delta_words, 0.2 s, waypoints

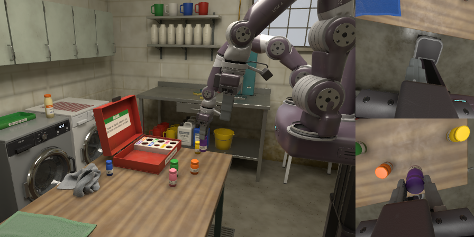R 135 460 1224, -9 100 4, 39 -1 92, 35. L 139 205 709, -10 100 3, 34 1 94, 0. Base. Camera 623, 0 29 96, 100 -1 0

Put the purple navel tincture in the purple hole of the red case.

R left 76 down 1 away 50 ccw 2 close 4 L right 0 open 1 B500500500
